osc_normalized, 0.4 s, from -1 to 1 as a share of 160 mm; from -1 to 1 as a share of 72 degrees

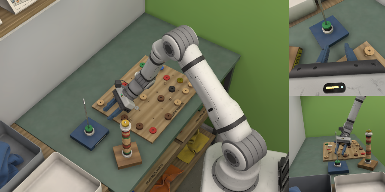R 595 -241 867, 63 43 -64, 57 -82 1, 42. Base. Camera 242 740 2175, 13 -64 -76, -98 -20 0

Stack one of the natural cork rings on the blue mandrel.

[-0.187, -0.410, -0.034, 0.000, 0.000, 0.000, 0.23, 0.000, 0.000, 0.000]
